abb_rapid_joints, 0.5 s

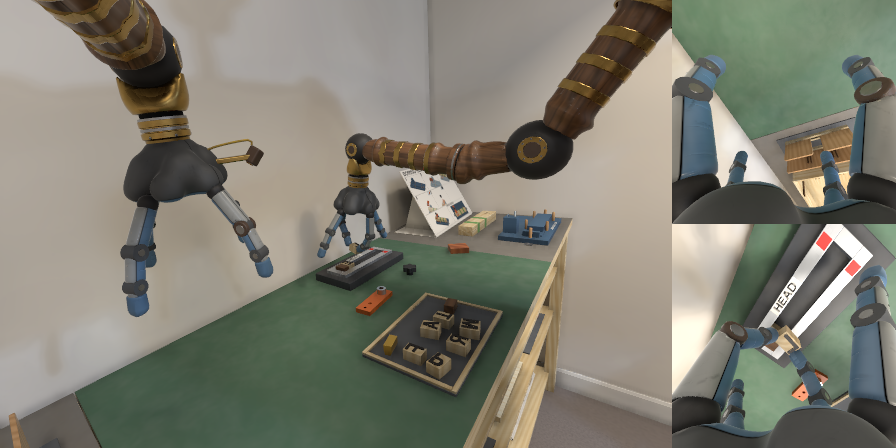R joints -1 27 13 74 -5 -90 -169, 780 -329 102, 17 -2 -99, -91 37 -16, 30, tips 0 -25 178, 128 0 172, 0 25 178, -121 0 175. L joints 40 69 -91 85 71 -82 55, 761 193 248, 4 -8 -100, -98 -18 -2, 195, tips 0 110 179, 110 0 179, 0 -110 179, -110 0 179. Torso joints 606. Base. Camera 343 473 401, 51 -83 -25, -86 -50 -10
T_ROB_R: MoveAbsJ [-1.0,27.0,12.8,73.8,-4.8,-90.0,-169.5], vmax, fine, tool0;
T_ROB_R: g_MoveTo 30.3;
T_ROB_R: Set_thumb [0.0,-24.8,178.2];
T_ROB_R: Set_index [127.8,0.0,171.9];
T_ROB_R: Set_middle [0.4,25.2,178.1];
T_ROB_R: Set_ring [-120.8,0.0,175.4];
T_ROB_L: MoveAbsJ [40.4,68.9,-91.4,84.7,70.5,-81.8,55.4], vmax, fine, tool0;
T_ROB_L: g_MoveTo 195.4;
T_ROB_L: Set_thumb [0.0,109.8,178.8];
T_ROB_L: Set_index [109.8,0.0,178.8];
T_ROB_L: Set_middle [0.0,-109.8,178.8];
T_ROB_L: Set_ring [-109.8,0.0,178.8];
Set_torso [606.1];
Set_base [0.0,0.0,0.0];

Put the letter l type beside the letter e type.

T_ROB_R: MoveAbsJ [15.1,31.9,-13.9,63.7,6.4,-88.8,-172.2], vmax, fine, tool0;
T_ROB_R: g_MoveTo 15.7;
T_ROB_R: Set_thumb [0.0,-10.0,170.3];
T_ROB_R: Set_index [129.1,0.0,171.3];
T_ROB_R: Set_middle [0.3,4.3,167.2];
T_ROB_R: Set_ring [-120.6,0.0,175.5];
T_ROB_L: MoveAbsJ [40.3,68.8,-91.4,84.5,70.5,-81.8,55.3], vmax, fine, tool0;
Set_torso [607.1];
Set_base [0.1,-0.1,0.0];
